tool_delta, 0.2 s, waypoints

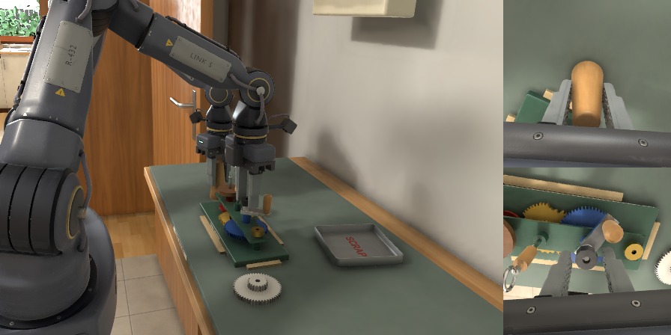R 7 341 812, 0 100 0, 54 0 -84, 35. L -66 386 1038, 0 100 1, 72 0 69, 33. Base. Camera 1330, 2 32 95, 100 -5 0

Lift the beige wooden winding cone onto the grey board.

R500500500500500500465 L500500501500500500518 B500500500
